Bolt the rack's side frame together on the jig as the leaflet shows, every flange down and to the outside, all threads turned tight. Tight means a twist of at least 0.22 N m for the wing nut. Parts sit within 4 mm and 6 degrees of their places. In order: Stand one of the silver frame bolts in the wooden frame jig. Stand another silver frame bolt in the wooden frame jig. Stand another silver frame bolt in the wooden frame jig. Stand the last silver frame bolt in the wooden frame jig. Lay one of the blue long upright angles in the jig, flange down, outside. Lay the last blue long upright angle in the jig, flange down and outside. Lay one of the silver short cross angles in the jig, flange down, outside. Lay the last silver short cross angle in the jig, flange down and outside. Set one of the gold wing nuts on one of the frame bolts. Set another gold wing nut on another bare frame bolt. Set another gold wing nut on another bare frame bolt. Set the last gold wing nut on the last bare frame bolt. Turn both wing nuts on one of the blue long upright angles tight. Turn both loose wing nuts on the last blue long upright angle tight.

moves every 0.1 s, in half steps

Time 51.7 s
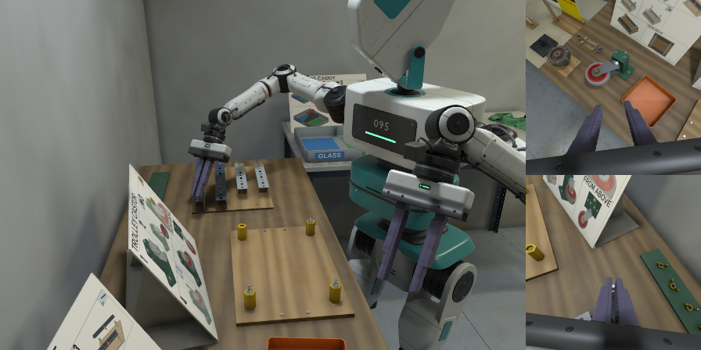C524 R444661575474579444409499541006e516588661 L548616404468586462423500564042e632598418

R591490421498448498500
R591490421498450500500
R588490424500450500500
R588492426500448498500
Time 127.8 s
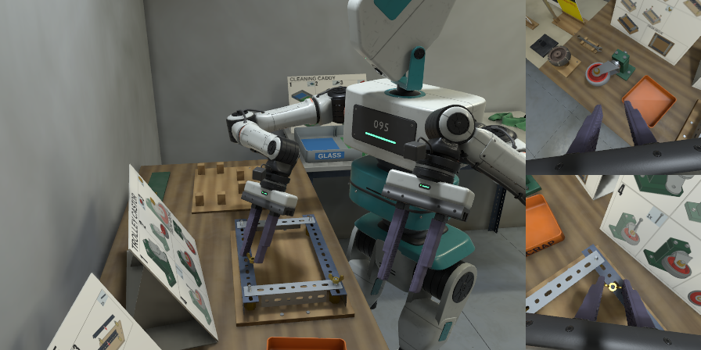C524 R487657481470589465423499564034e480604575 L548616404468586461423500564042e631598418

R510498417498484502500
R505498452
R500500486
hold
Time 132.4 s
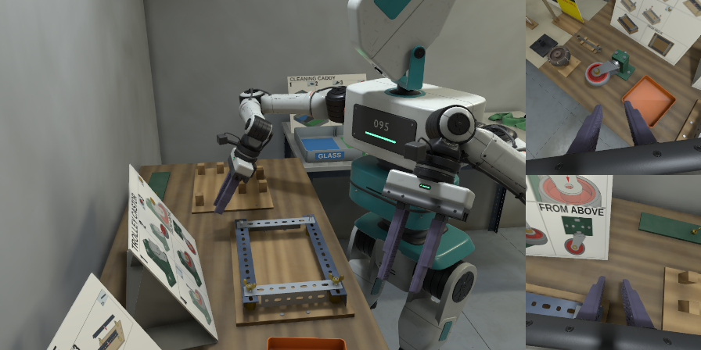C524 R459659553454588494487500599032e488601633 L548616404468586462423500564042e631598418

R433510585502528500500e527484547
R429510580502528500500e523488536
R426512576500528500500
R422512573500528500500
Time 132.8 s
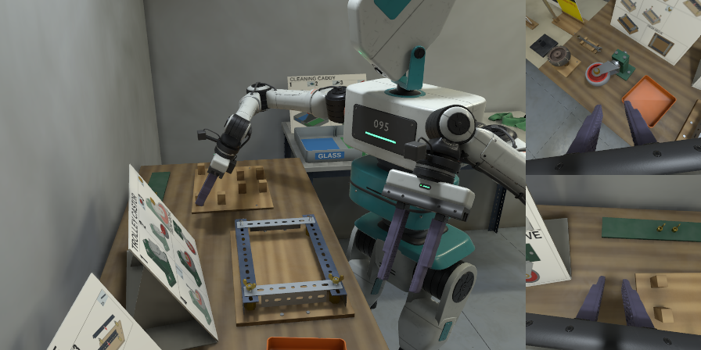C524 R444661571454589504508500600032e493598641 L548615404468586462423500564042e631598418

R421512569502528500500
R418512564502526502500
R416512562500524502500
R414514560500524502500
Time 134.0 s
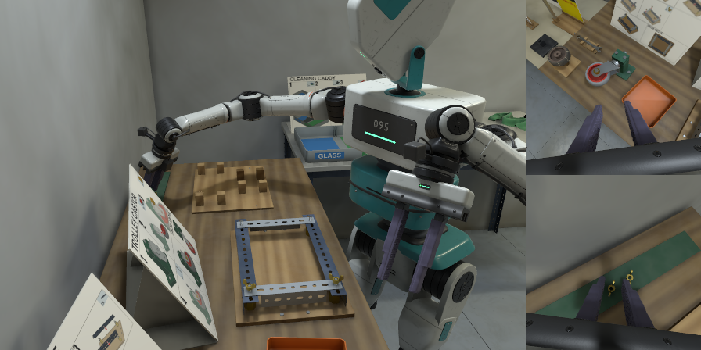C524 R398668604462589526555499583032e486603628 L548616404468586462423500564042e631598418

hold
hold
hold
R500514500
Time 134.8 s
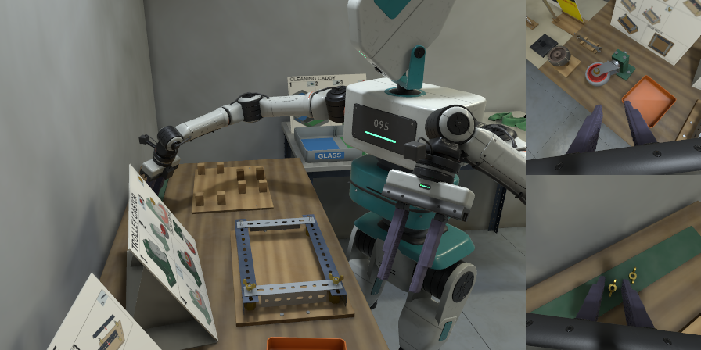C524 R398675604461588526555500583032e486604628 L548616404468586462423500564042e631598418

R500512498
R500506500
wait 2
R500500500500500500468
hold
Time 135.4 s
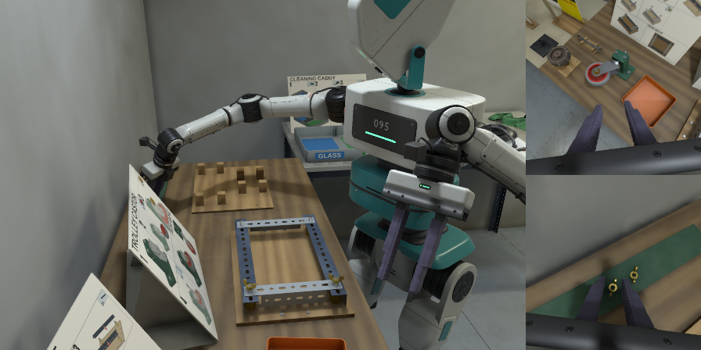C524 R398676604461588526555500583032e486604628 L548616404468586462423500564042e632598418

hold
hold
hold
hold
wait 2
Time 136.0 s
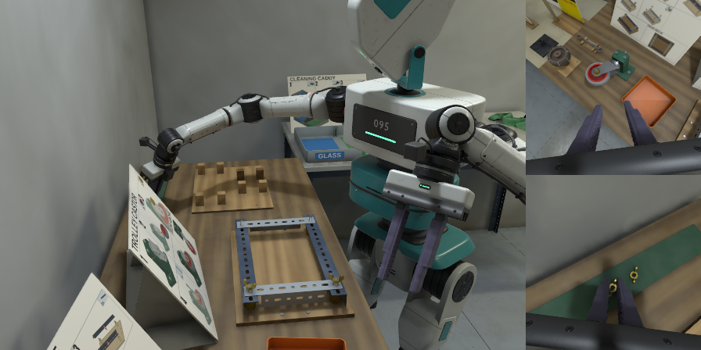C524 R398677604461588526555500583014e486604628 L548616404468586462423500564042e632598418

R505474497
R511452492500494500500
R532456478500474500500
R554476464500454500500
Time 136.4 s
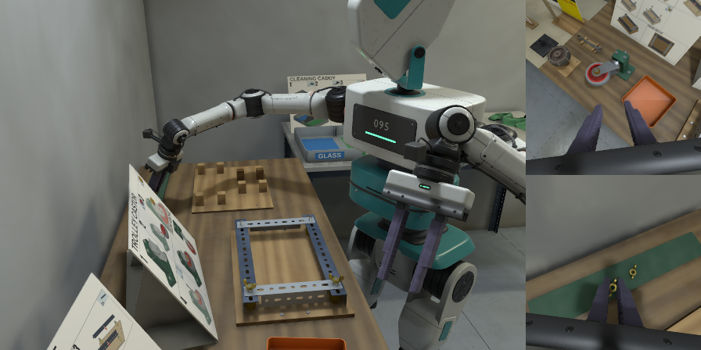C524 R403669600457588521544500590014e488602632 L548616404468587462423500564042e631598418

R570488454500444500500
R574492450500442498500
R576494449500442498500
R576494449498442498500
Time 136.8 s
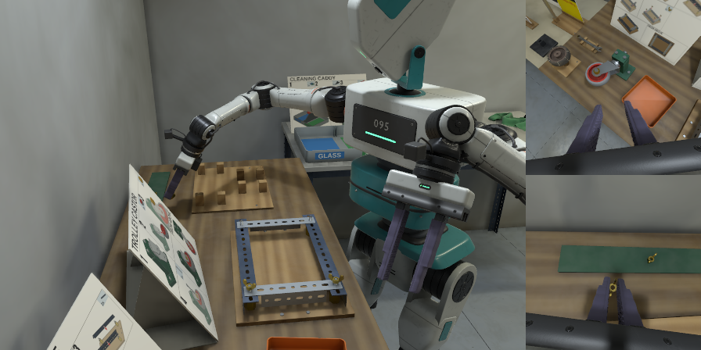C524 R419667590452588502502499600014e497598645 L548616404468587462423500564042e631598418

R577494447498442498500
R579494447500442498500
R579494447500442498500
R580492449498442498500
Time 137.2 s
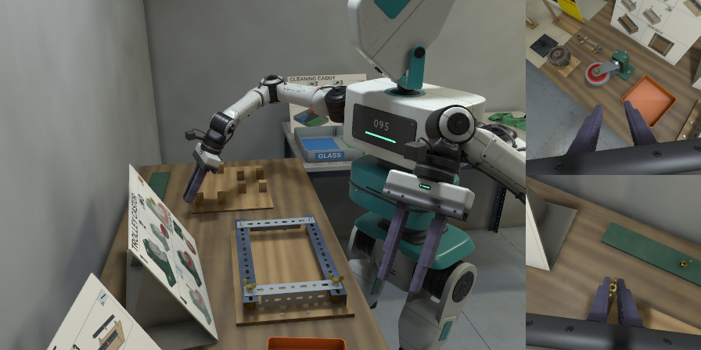C524 R436665578456588482460499591014e504595653 L548616404468587462423500564042e631598418

R580492449498442498500
R580494449500442498500
R582494450500442498500
R582494452500442498500
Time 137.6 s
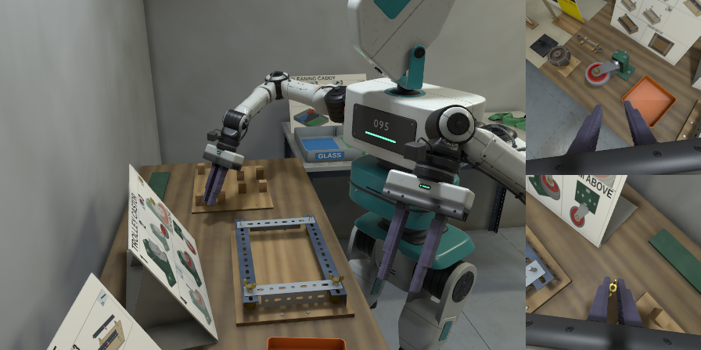C524 R454663568469588465425499566014e509593657 L548616404468587462423500564042e631598418

R582492452500442498500
R584492452498442498500
R584494454498442498500
R583494456500442500500
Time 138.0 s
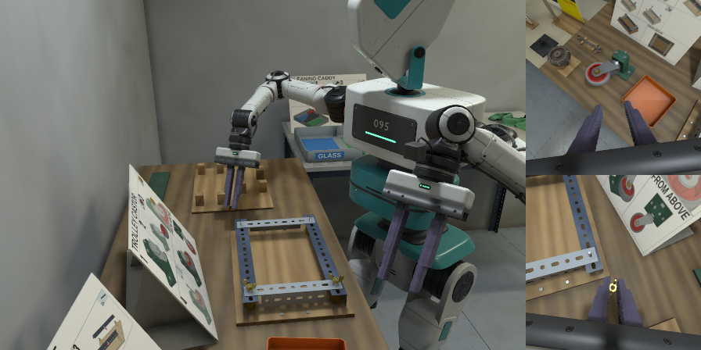C524 R472662558487588455404500527014e509592657 L548616404468586462423500564042e631598418

R584492454500442500500
R583492456500442498500
R585492456500442498500
R585492456500442498500
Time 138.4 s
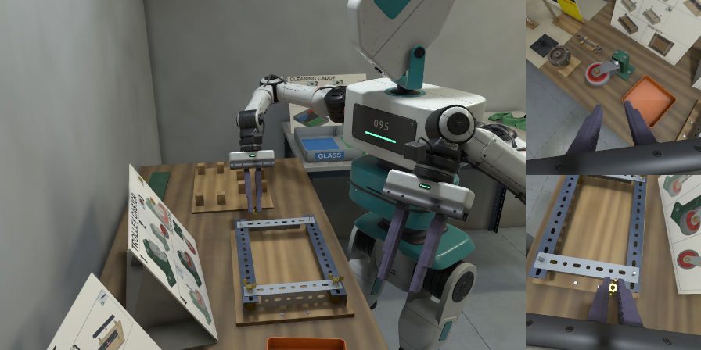C524 R491660548507589454401500484014e504595653 L548616404468586462423500564042e631598418

R587492456500444498500e456516459
R590492455500444500500e451512450
R585492458500446500500
R578494463500446498500
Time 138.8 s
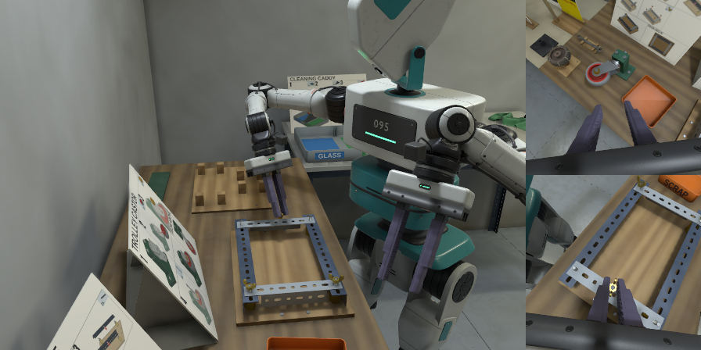C524 R510658539525589462417500445014e494598642 L548616404468586462423500564042e631598418

R574492467498446498500
R571492468498444500500
R570494468500448500500
R563494471500456498500
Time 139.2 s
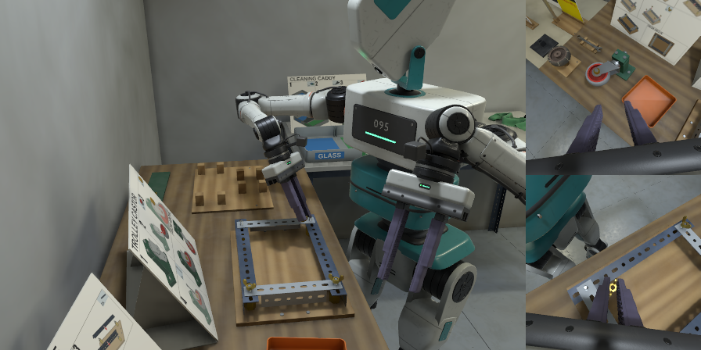C524 R525657532539589475445500416014e484602625 L548616404468586462423500564042e631598418

R539496484500474498500
hold
hold
hold
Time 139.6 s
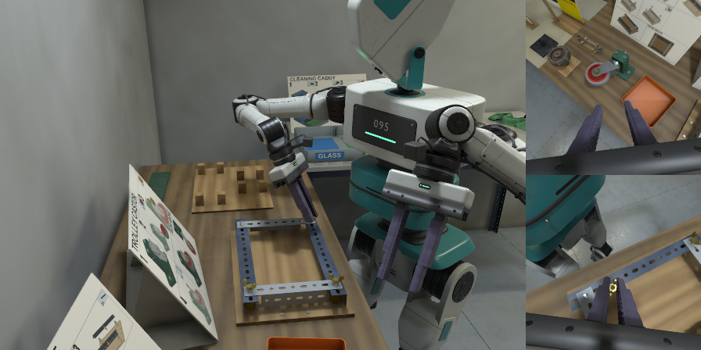C524 R528656531541588478451500413014e482603618 L548615404468586462423500564042e631598418

B500500499
B500500490
R500500500 B500500473
L498500502 B500500456
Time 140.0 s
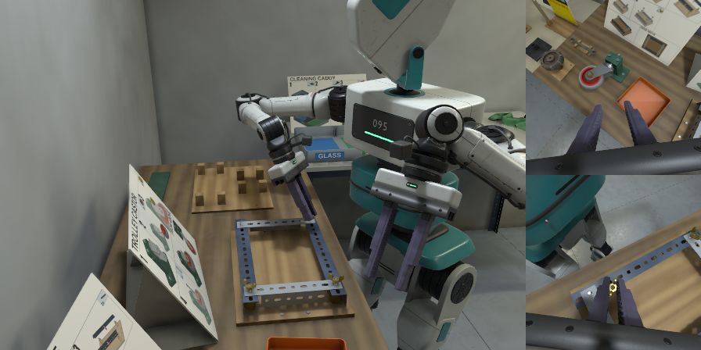C524 R527656534540588475447501415014e484603623 L540616407465586464427500568042e627598417

L496500502 B500500445
R500500502 L498500502 B500500440
B500500442
B500500452
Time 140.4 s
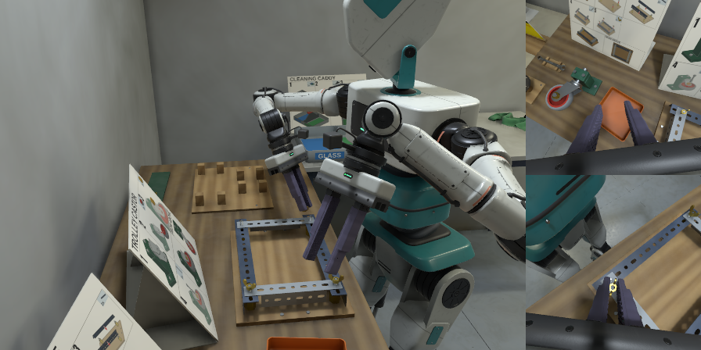C524 R525656548535588469433500426014e498603642 L515616420460587470440500580042e602598415

B500500467
B500500485
R500500498500498500500 L504500496
hold
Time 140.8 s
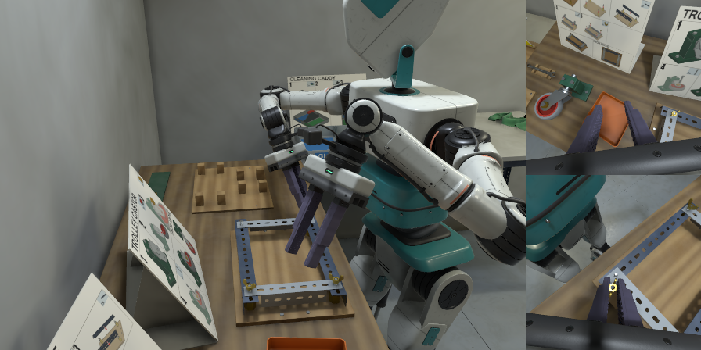C524 R525657551534588467430500428014e504603648 L510616423459587472443500582042e594598415

L500500500
hold
hold
hold
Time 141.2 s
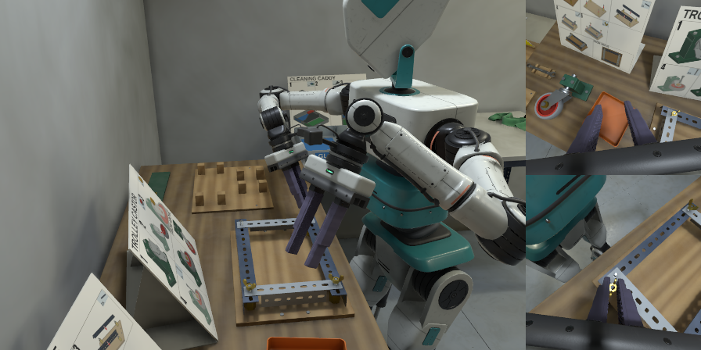C524 R525657551534588467430500428014e504603648 L510616423459586472443500582042e595598415

R512504484
R524508469
R524512469
R516512480
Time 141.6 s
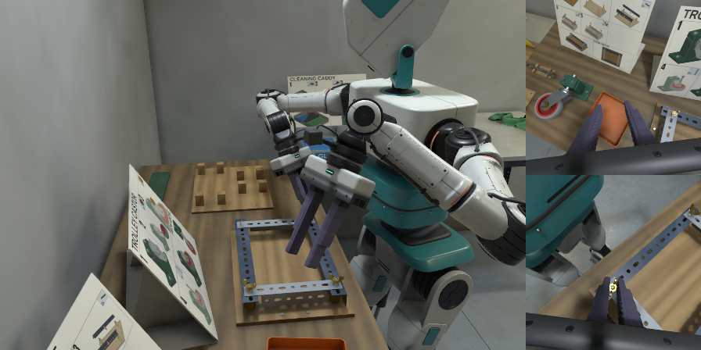C524 R529658545534588468430500428014e501605642 L510616423459587472443500582042e594598415

R509514491
R502514498
R500514500
R500512500
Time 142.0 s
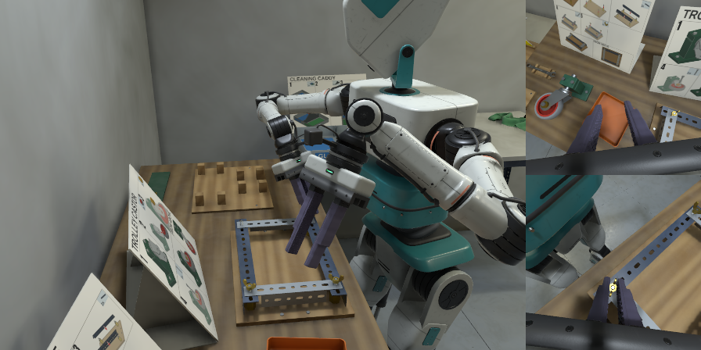C524 R530661545534588467430500428014e501607641 L510616423459586472443500582042e594598415

R500508500
hold
hold
R500500500500500500516
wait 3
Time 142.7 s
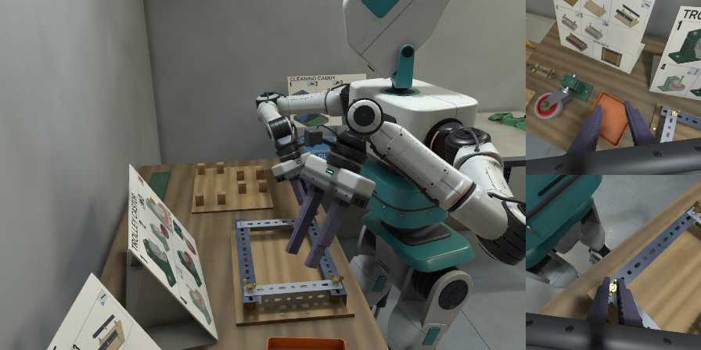C524 R530662545534588467430500428014e501607642 L510616423459586472443500582042e594598415

hold
hold
hold
hold
R496470502
